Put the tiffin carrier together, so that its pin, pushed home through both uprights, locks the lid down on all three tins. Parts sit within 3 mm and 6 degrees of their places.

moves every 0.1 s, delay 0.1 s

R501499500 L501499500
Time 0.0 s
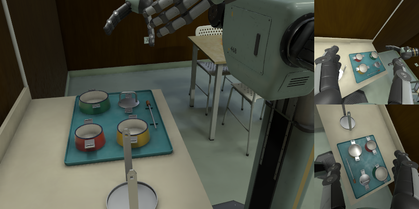C528 R474553476472581449404474512126t500425645i523574647m500574647r477574647e541490575 L504517397419543541526464589126t500576645i523426647m500426647r477426647e590523311

B497503500
B490512500
R503499500 B480524500
B472534500
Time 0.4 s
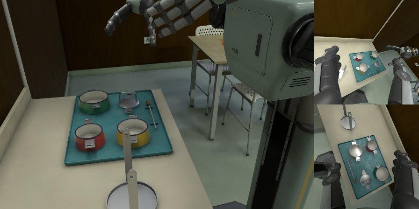C528 R476554475472581449404475513126t500425645i523574647m500574647r477574647e543489574 L506517396420543541526464590126t500576645i523426647m500426647r477426647e592523309

B465541500
L506499496 B462545500
B463543500
B468539500
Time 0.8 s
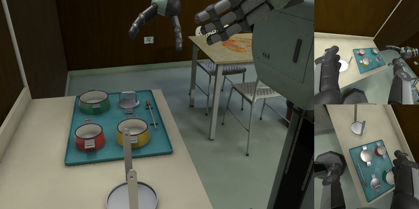C528 R499553460471581449404474512126t500425645i523574647m500574647r477574647e562489562 L529516381419542541526464589126t500576645i523426647m500426647r477426647e611523297

B474531500
B482522500
B491510500
hold
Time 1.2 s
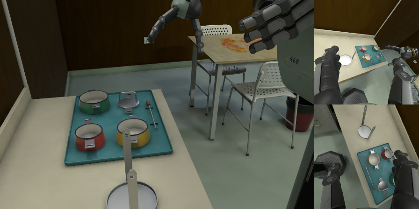C528 R511553451471581449404474512126t500425645i523574647m500574647r477574647e577490552 L541517372419542541526464589126t500576645i523426647m500426647r477426647e625523287

hold
L498500503
hold
hold
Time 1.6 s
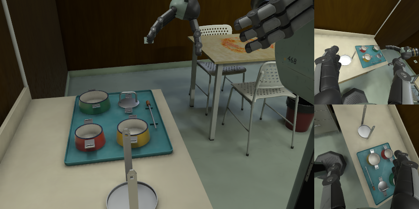C528 R509554453472581449404475513126t500425645i523574647m500574647r477574647e577490551 L539517374420543541526464589126t500576645i523426647m500426647r477426647e626523287

hold
hold
hold
hold
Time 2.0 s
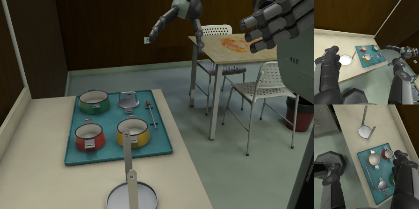C528 R511553452472581449404474512126t500425645i523574647m500574647r477574647e578490551 L541517373419542541526464589126t500576645i523426647m500426647r477426647e626523287

hold
R502495500e500496500 L502495500e500496500
R502487500e500488500 L503487500e500489500
R502480500e500481499 L502480500e499482500
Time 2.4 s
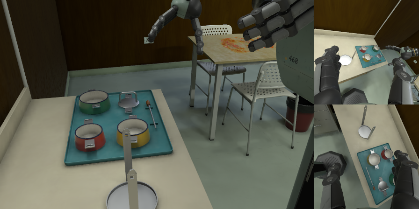C528 R511552452472581449404474512126t500425645i523574647m500574647r477574647e578489551 L540515373419543541526464589126t500576645i523426647m500426647r477426647e626523287

R501478501e500479499 L501478501e498479500
R501479501e499480500 L501479501e499480500
R501484501e498482500 L501485501e501483499
L501493500
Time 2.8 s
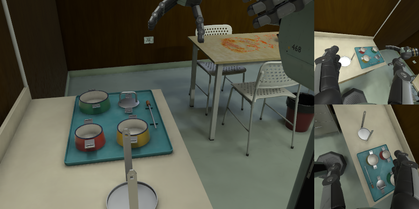C528 R511543452472581449404474512126t500425645i523574647m500574647r477574647e578481551 L540506373419542541526464589126t500576645i523426647m500426647r477426647e626514287

hold
hold
hold
hold
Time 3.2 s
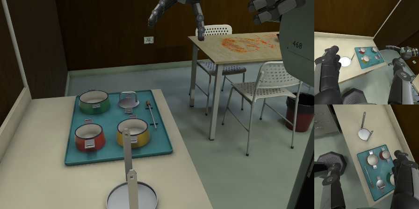C528 R511542452472581449404474512126t500425645i523574647m500574647r477574647e578478552 L540505373419543541526464589126t500576645i523426647m500426647r477426647e626512287

Rt500499498i500500499m500500499r500500499
Rt500500499i500493502m500493502r500493502
R501499500t500518506i500487504m500487504r500487504
Rt500524508i500486504m500486504r500486504
Rt500524506i500489502m500489502r500489502
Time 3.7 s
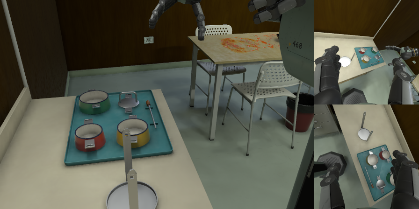C528 R511542452472581449404474512123t500427645i523568648m500568648r477568648e578478551 L540505373419543541526464589126t500576645i523426647m500426647r477426647e626512287

Rt500524505i500493501m500493501r500493501
Rt500524503i500494500m500494500r500494500
Rt500521501i500494500m500494500r500494500
Ri500495500m500495500r500495500
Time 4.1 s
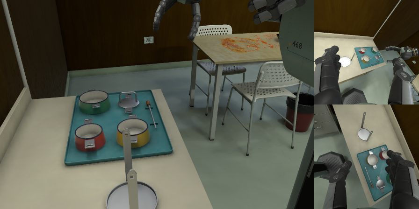C528 R511542452472581449404474512084t500454653i523557650m500557650r477557650e578478551 L540505373419543541526464589126t500576645i523426647m500426647r477426647e626512287

Rt500510499i500495500m500495500r500495500
Rt500509498i500495499m500495499r500495499
Rt500509497
Rt500509497i500496499m500496499r500496499
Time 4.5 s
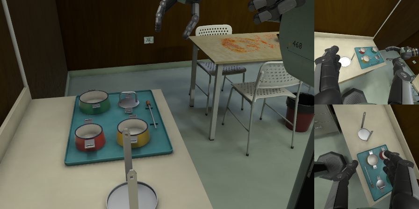C528 R511542452472581449404474512062t500470653i523550650m500550650r477550650e578478551 L540505373419543541526464589126t500576645i523426647m500426647r477426647e626512287

Rt500510496i500495499m500495499r500495499
R502499501t500510496i500495499m500495499r500495499
Rt500509495i500495499m500495499r500495499
R502499501i500495498m500495498r500495498
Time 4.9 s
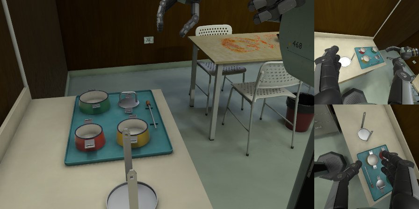C528 R511542452472581449404474512046t500481649i523544649m500544649r477544649e578478552 L540505373419543541526464589126t500576645i523426647m500426647r477426647e626512287

Ri500495498m500495498r500495498
hold
hold
hold
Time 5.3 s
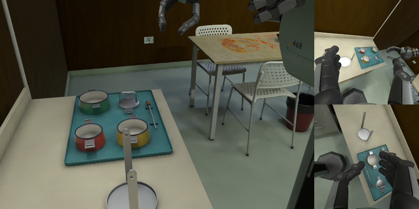C528 R511542452472581449404474512034t500487645i523538647m500538647r477538647e578479552 L540505373419543541526464589126t500576645i523426647m500426647r477426647e626512287

R500498501499502499500
R497497504498504498500
R494495507496507497500
R491494509494511496500e504505505
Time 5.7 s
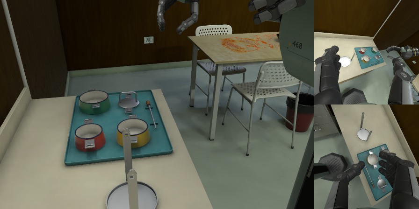C528 R510541453471581449404477517033t500487645i523538647m500538647r477538647e578479552 L540505373419543541526464589126t500576645i523426647m500426647r477426647e626512287

R489493512493514495500e505505505
R487492515491516493500e505508507
R484491518489519491500e505511509
R481491522487522489500e505513510
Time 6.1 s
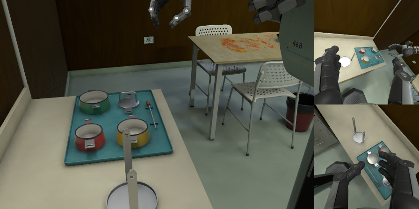C528 R504538458467577446409489540033t500487645i523538647m500538647r477538647e580482555 L540505373419543541526464589126t500576645i523426647m500426647r477426647e626512287

R480492524486523488500e505515511
R480494526484525487500e505517511
R479495529482527485500e505519511
R479496530481527483500e504521512
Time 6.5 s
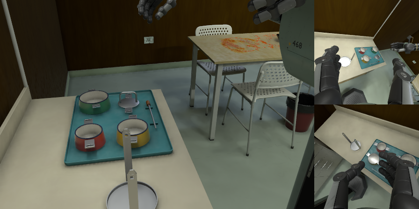C528 R494535469461572442430518569033t500487645i523538647m500538647r477538647e582489560 L540505373419543541526464589126t500576645i523426647m500426647r477426647e626512287

R479500532479528481500e502523511
R478504533478529479500e501523510
R478507532477530477500
R479511531475530475500
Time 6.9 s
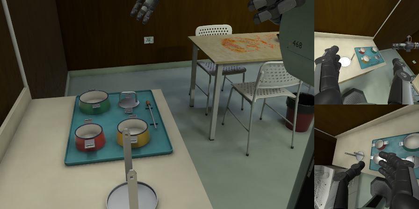C528 R484536484456565438474557578033t500487645i523538647m500538647r477538647e583499565 L540505373419543541526464589126t500576645i523426647m500426647r477426647e627512287

R479515530474529474500e494530508
R479520528474528472500e491528506
R480524524474528470500e488528504
R481527521475528469500e486527502
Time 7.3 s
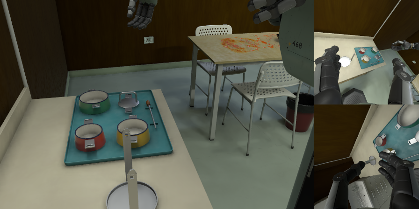C528 R474544497453558433533581548033t500487645i523538647m500538647r477538647e581511568 L540505374419543541526464589126t500576645i523426647m500426647r477426647e626512287

R481530517475527467500e483527501
R482533512476525467500e481525499
R483535508477524466500e479522497
R484535505479524466500e478520496
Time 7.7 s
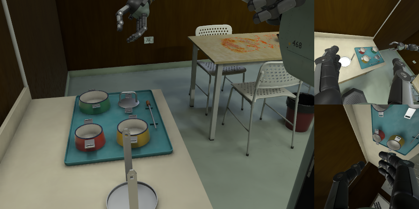C528 R466558504455556430579561497033t500487645i523538647m500538647r477538647e575523569 L540505374419543541526464589126t500576645i523426647m500426647r477426647e626512287

R485535502480524465500e477518494
R485534499482523466500
R486533497484522466500
R488532497486521467500e475508490 Le499501500
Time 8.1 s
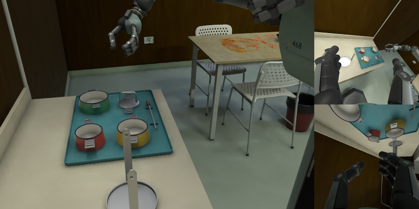C528 R459574505460557428590508456033t500487645i523538647m500538647r477538647e565530566 L540505374419543541526464589126t500576645i523426647m500426647r477426647e626512287

R488529497489521468500e476503489
R487526498490523468500e476500488
R489525499492522469500e476499487
R491521502494521472500e478497489
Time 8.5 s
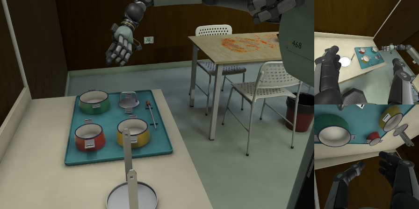C528 R453587505465562430564461434033t500487645i523538647m500538647r477538647e555532562 L540505374419543541526464589126t500576645i523426647m500426647r477426647e626512287

R490516503496520475500e479495487
R490513505497520477500e480494488
R491510507498520479500e483492489
R492507509499519481500e485489488
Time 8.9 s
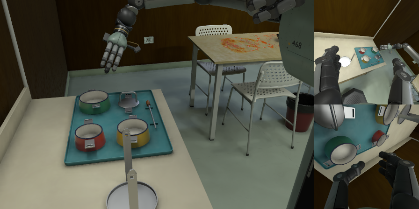C528 R448595507470570435523439424033t500487645i523538647m500538647r477538647e547531556 L540505374419543541526464589126t500576645i523426647m500426647r477426647e626512287

R492504511500519483500e486490490
R492501512501518486500e489489490
R493500512501516488500e489491490
R493497512501515489500e489491491
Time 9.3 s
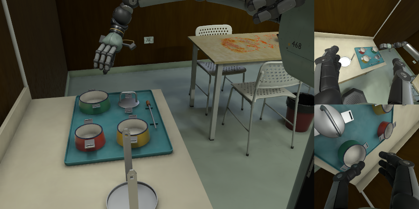C528 R444597512471577443486437423033t500487645i523538647m500538647r477538647e541526552 L540505374419543541526464589126t500576645i523426647m500426647r477426647e626512287

R495497511501514491500e492492492
R496496510501511493500e494492495
R497496509500509495500e495492494
R497496507500508496500
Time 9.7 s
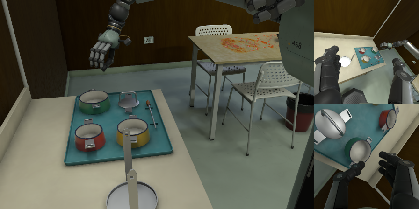C528 R442596517471581449464441428033t500487645i523538647m500538647r477538647e538522549 L540505374419543541526464589126t500576645i523426647m500426647r477426647e626512287

R498497505501506497500
R500498503501503498500
hold
hold
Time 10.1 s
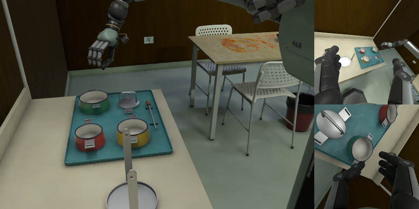C528 R441596519471582451457443430033t500487645i523538647m500538647r477538647e537521548 L540505374419543541526464589126t500576645i523426647m500426647r477426647e626512287

R501498499
hold
R501500499
R501506499
R501514499
R502524499
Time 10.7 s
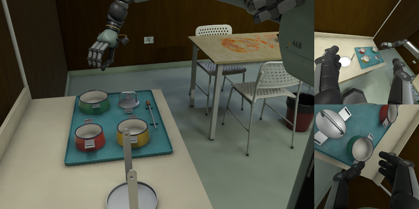C528 R440597519471582451457443430033t500487645i523538647m500538647r477538647e537521548 L540505374419543541526464589126t500576645i523426647m500426647r477426647e626512287

R501531499
R501537499
R501537499499501501500
R501530499
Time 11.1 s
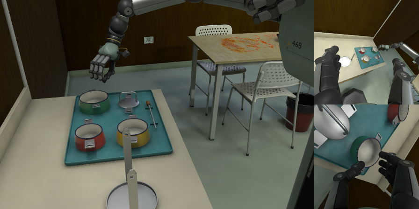C528 R440612518471582451457443430033t500487645i523538647m500538647r477538647e535527547 L540505374419543541526464589126t500576645i523426647m500426647r477426647e626512287

R501521499e496507496
R501511499
R501504499
R502501500500500500500
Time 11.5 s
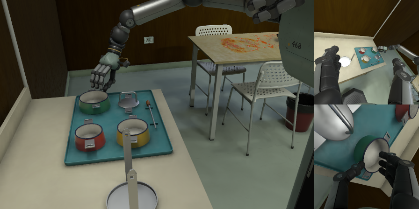C528 R440620519470582451457443430033t500487645i523538647m500538647r477538647e534531546 L540505374419543541526464589126t500576645i523426647m500426647r477426647e626512287

hold
hold
R501498499
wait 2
R501498499
R501497498
hold
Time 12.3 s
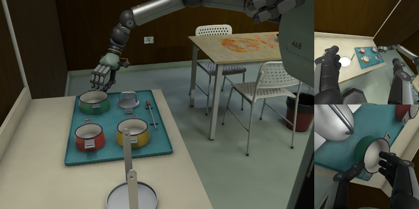C528 R440620518470582451457443430033t500487645i523538647m500538647r477538647e534531546 L540505374419543541526464589126t500576645i523426647m500426647r477426647e626512287

hold
R501499500
hold
R501498501
R501496502
R501496504
